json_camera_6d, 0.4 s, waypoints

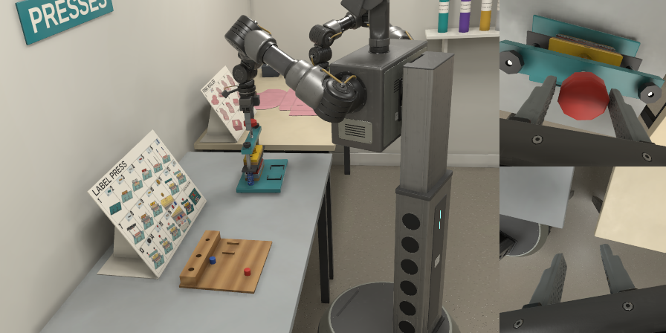R 311 -277 2299, 9 90 42, -23 -40 89, 42. L 2 -166 2088, 10 90 42, 17 -43 89, 62. Base. Camera 1759, -9 -90 -43
{"right": {"position": [0.311, -0.277, 2.299], "rotation": [-0.969, 0.176, -0.171, -0.229, -0.395, 0.890], "gripper": 0.042}, "left": {"position": [0.002, -0.166, 2.088], "rotation": [-0.981, 0.015, 0.191, 0.167, -0.427, 0.889], "gripper": 0.062}, "base": [0.000, 0.000, 0.000]}

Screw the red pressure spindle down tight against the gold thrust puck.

{"right": {"position": [0.311, -0.277, 2.299], "rotation": [-0.969, 0.177, -0.170, -0.229, -0.395, 0.890], "gripper": 0.042}, "left": {"position": [0.002, -0.167, 2.088], "rotation": [-0.826, 0.311, -0.469, -0.554, -0.303, 0.775], "gripper": 0.068}, "base": [0.000, 0.000, 0.000]}
